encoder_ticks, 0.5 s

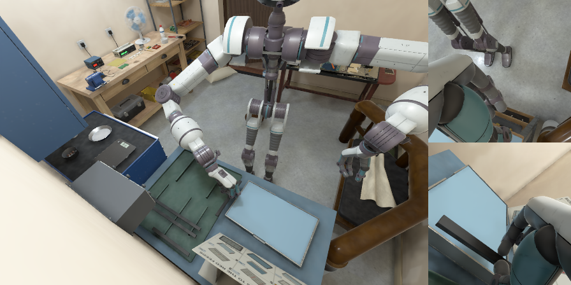R joints 59 47 -78 103 68 -25 -27, 636 -39 84, 32 19 -93, 25 93 28, 1, tips 24 42 133, 27 72 136, 9 56 78. L joints 83 88 -91 124 91 -77 -108, 414 464 209, 39 24 -89, 69 56 46, 25, tips 21 -35 153, 30 -81 155, 6 -81 155. Torso joints 565. Base. Camera 1038 142 992, -59 -33 -74, -38 92 -10
2715,2577,1166,3217,2827,1763,1736,1,24,42,133,27,72,136,9,56,78,2988,3053,1017,3462,3083,1171,821,25,21,-35,153,30,-81,155,6,-81,155,565,0,0,2048

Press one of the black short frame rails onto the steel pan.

2624,2558,1206,3249,2647,1763,1877,0,25,47,131,28,67,134,9,56,78,2988,3053,1017,3464,3083,1170,822,25,22,-36,153,30,-81,155,5,-81,155,565,0,0,2048
